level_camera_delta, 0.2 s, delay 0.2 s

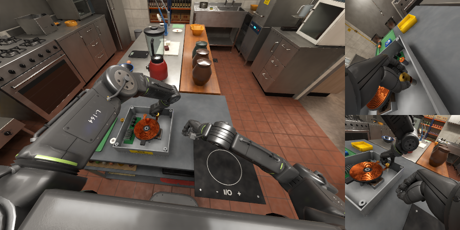R 57 473 265, -44 90 -2, -6 -1 100, 0, tips 13 36 102, 20 42 105, 4 41 105, -8 35 51, -18 34 46. L -99 563 450, 0 100 0, 100 0 3, 17, tips 14 -24 104, 20 -53 105, 4 -52 105, -9 -36 47, -18 -35 43. Base. Head 6 51. Camera 624, 0 78 62, 100 0 0

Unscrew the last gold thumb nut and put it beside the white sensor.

R500500500500500500500t501501499i500498499m500500499r500500500l500500500 L502499499499492500485t502480493i498511496m500509496r500500500l500500500 B500500500
